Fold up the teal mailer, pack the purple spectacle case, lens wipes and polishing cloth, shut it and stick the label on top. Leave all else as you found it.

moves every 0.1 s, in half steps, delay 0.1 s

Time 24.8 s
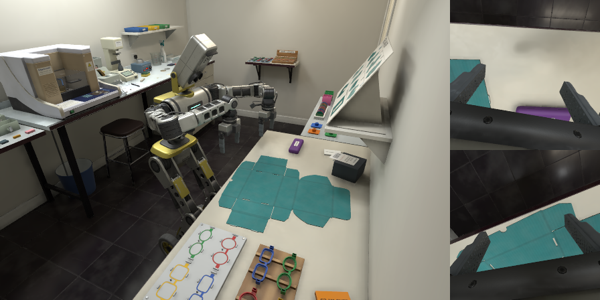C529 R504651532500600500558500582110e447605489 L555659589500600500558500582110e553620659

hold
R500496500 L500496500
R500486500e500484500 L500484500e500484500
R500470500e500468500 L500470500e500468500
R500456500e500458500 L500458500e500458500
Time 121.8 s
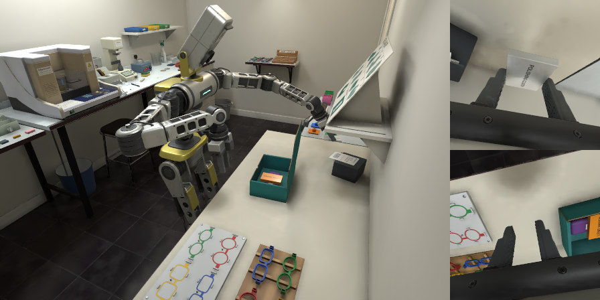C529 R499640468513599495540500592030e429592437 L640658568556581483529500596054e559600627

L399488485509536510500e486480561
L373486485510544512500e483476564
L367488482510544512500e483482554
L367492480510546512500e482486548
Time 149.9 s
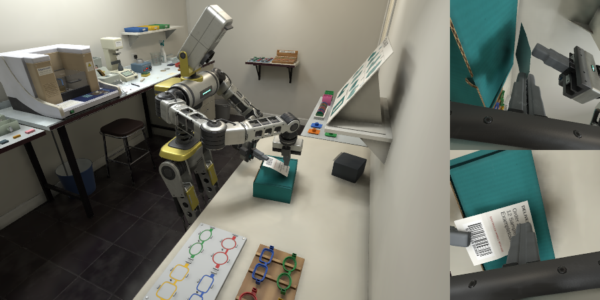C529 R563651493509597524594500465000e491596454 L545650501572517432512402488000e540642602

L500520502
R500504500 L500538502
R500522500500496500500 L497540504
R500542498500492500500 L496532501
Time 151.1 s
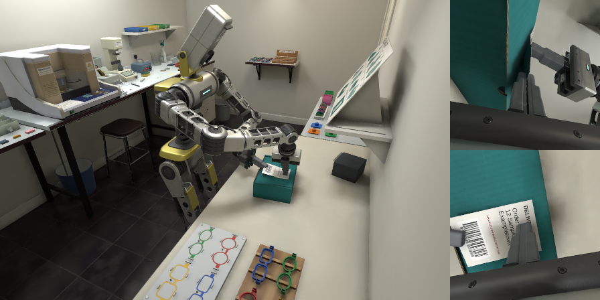C529 R563663493509596525595499468000e491602455 L544660501571517432512401488000e537645603

L497488504500500500513
R498512500500500502500 L480488525e504498515
L461492552500504500505
L468490572500508500500
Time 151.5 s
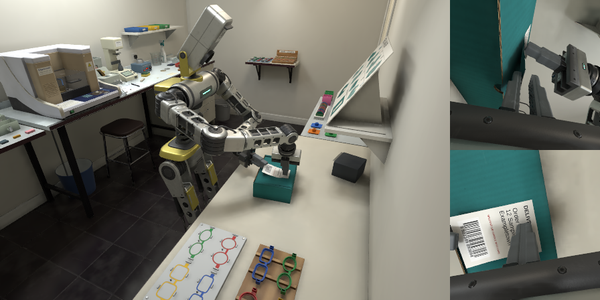C529 R563663493509596525595500468000e491602455 L542658503571517432512401488013e537644604

L483484576500510500505
R496498501 L495480576500514500500
R487486504 L504478576500516500505e525456593
R468486511 L518480574500514500500e524444597
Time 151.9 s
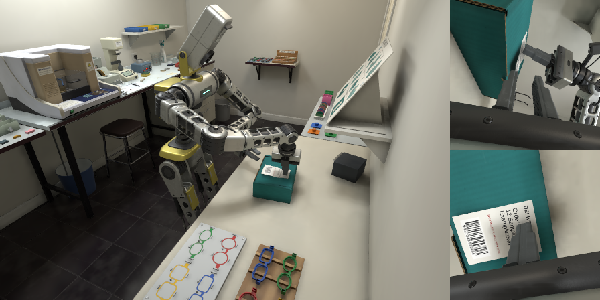C529 R562662493508597524595500468000e490602455 L538654521565517426511402487028e541639626

R453494516 L531482570500514500504e516436600
R460512512 L540488565500514500500e508428601
R479524507 L546490564500512500504
R491522503 L550492563500512500500
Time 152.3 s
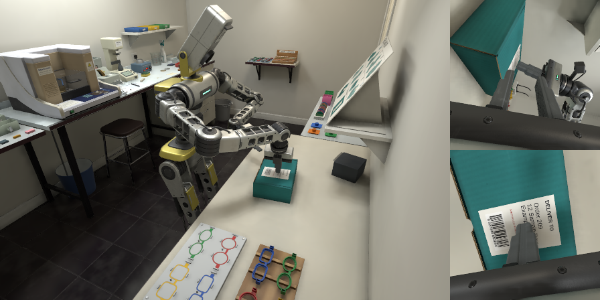C529 R555662496509597524595500468000e486602451 L543651535557518420510402486032e543628642

R496510501 L552492563500512500504
R493500503 L553492561498512500500
R485486506 L547492557500512500500
R467484513 L528496537
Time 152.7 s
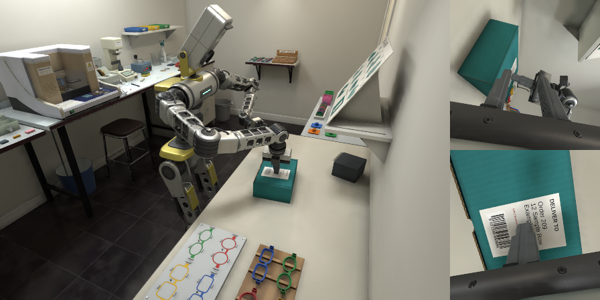C529 R553663496508597524595500468000e484602450 L555649550549517415509401485040e536610664

R453494516 L510498514
R460514512
R479526505
R493520503
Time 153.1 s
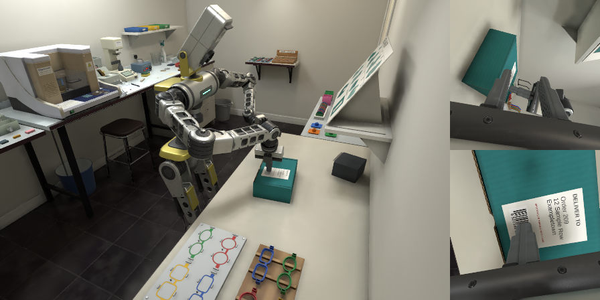C529 R546662499508597524595500468000e480602447 L558648553547518414508402485040e535608666

R496506499500500500510
R488468486500500502508e486476488
R477426466500500502513
R464416437
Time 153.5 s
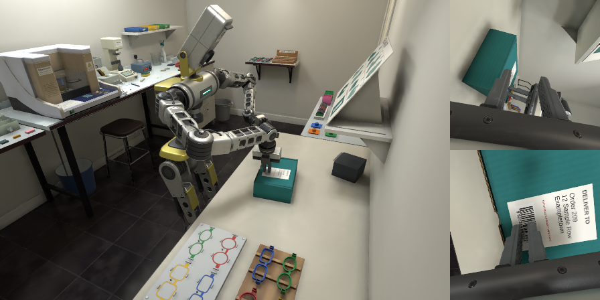C529 R544659497508597524595500468006e476598445 L558649553547518414509402485040e535609666

R448438412500498500525
R441454401
R444458408502500500507
R456466426
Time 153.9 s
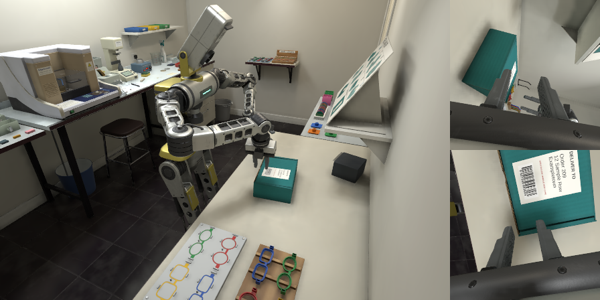C529 R532645478509597524595499469040e459593438 L558648553547517414508402485040e535609666

R467476444 L500500500
R483488469
hold
hold
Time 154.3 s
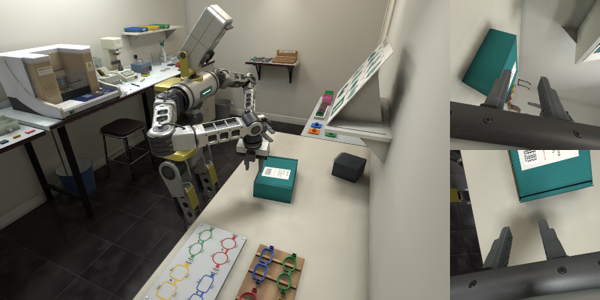C529 R527641468509596525595500469040e452592437 L558648553547518414508402485040e535609666

hold
hold
hold
hold
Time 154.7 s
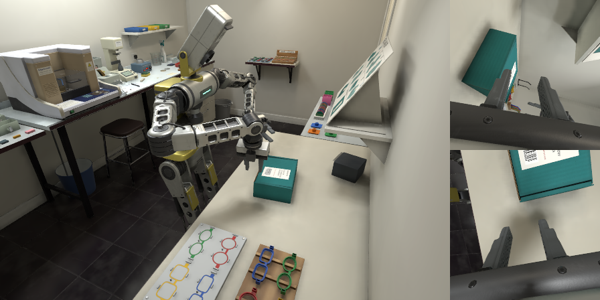C529 R527641468508596525595500468040e452592437 L558648553547517414508402485040e535609666

hold
hold
hold
hold
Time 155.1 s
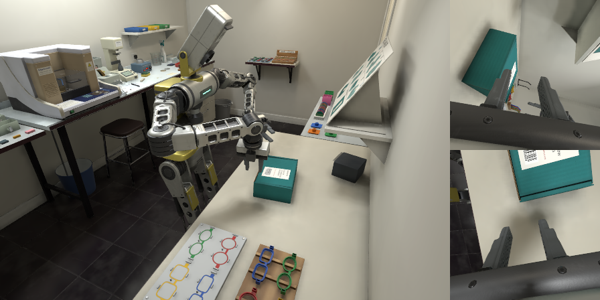C529 R527641469508596525595500468040e452592437 L558648553547517414508402485040e535609666

hold
hold
hold
hold
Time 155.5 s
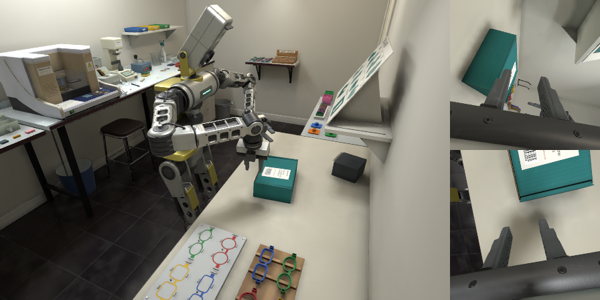C529 R527641469508596525595500468040e452592437 L558648553547517414508402485040e535609666

done
